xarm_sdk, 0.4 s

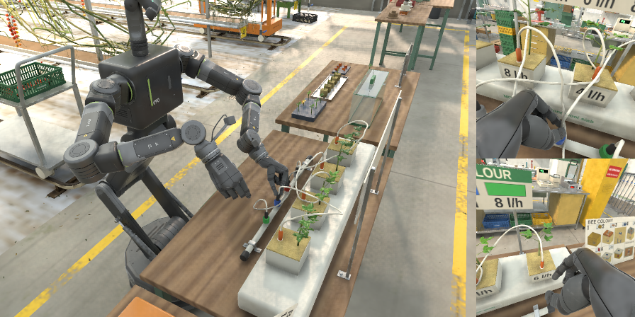R 585 -297 264, 29 37 -88, 79 -61 0, 11, tips 15 29 124, 15 65 125, 6 44 74, -10 40 66, -21 39 59. L 596 -44 82, 34 -60 -73, -86 -51 2, 0, tips 17 -36 125, 17 -53 126, 6 -44 69, -9 -41 62, -21 -40 56. Base. Camera 953 -1013 917, -40 73 -56, 88 47 -1
right.set_servo_cartesian([585.2, -296.5, 263.9, 179.8, -27.9, 52.7])
right.set_gripper_position(96)
right.move_thumb(15.1, 28.8, 124.3)
right.move_index(15.2, 65.2, 125.1)
right.move_middle(5.8, 43.9, 74.3)
right.move_ring(-9.7, 40.4, 65.8)
right.move_little(-21.0, 38.9, 59.3)
left.set_servo_cartesian([596.5, -43.9, 81.9, 178.4, -43.5, -58.4])
left.set_gripper_position(0)
left.move_thumb(17.4, -35.7, 125.1)
left.move_index(17.3, -52.8, 126.1)
left.move_middle(6.5, -43.9, 69.3)
left.move_ring(-9.5, -40.6, 62.0)
left.move_little(-20.9, -39.8, 55.8)
base.move(0.0, 0.0, 0.0)

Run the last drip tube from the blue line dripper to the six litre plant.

right.set_servo_cartesian([586.1, -296.8, 263.6, 179.9, -27.9, 52.6])
right.set_gripper_position(97)
right.move_thumb(15.7, 28.3, 124.5)
right.move_index(15.0, 65.3, 125.1)
right.move_middle(5.7, 44.0, 74.3)
right.move_ring(-9.7, 40.4, 65.9)
right.move_little(-20.8, 38.8, 58.6)
left.set_servo_cartesian([594.1, -43.2, 65.7, 178.1, -42.6, -58.1])
left.move_thumb(15.4, -46.3, 122.0)
left.move_index(17.6, -43.7, 123.1)
left.move_middle(6.5, -43.9, 68.8)
left.move_ring(-9.6, -40.4, 62.2)
left.move_little(-20.6, -39.9, 55.9)
